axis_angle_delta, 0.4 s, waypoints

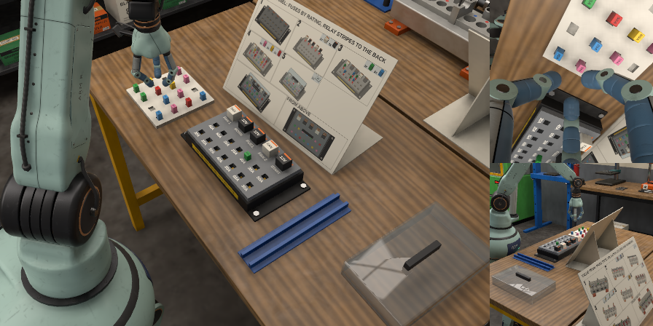R 385 266 127, 0 0 -100, 98 -19 0, 25, tips 0 -20 146, 18 10 147, -18 11 146. Base. Camera -138 -516 861, 48 45 -76, 68 -73 0

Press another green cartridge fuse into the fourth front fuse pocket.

position: -0.2 7.2 -5.0; rotation: 0.48 -0.27 -0.83 1.0; gripper: 2.5; thumb: 0.0 0.1 0.0; index: 0.0 0.0 0.0; middle: 0.0 0.0 0.0
